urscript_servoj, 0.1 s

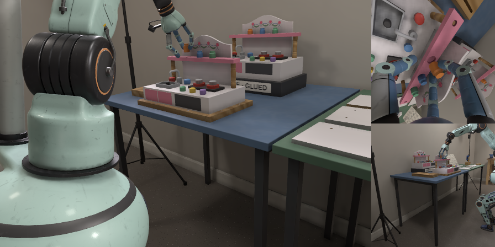R joints -39 27 75 -32 50 54, 559 344 978, 49 0 -87, 87 -1 49, 41, tips 0 -45 147, 17 10 148, -17 10 148. Torso joints 155. Base. Camera -242 -501 1060, 64 70 -32, 72 -69 -7
servoj([-0.6780, 0.4651, 1.3072, -0.5607, 0.8652, 0.9447])
rq_move(182)
set_thumb([0.000, -0.045, 0.147])
set_index([0.017, 0.010, 0.148])
set_middle([-0.017, 0.010, 0.148])
set_torso([0.155])
set_base([0.000, 0.000, 0.0000])

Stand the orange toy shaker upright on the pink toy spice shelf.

servoj([-0.6726, 0.4792, 1.3022, -0.5690, 0.8510, 0.9494])
rq_move(209)
set_index([0.005, 0.009, 0.144])
set_middle([-0.005, 0.008, 0.144])
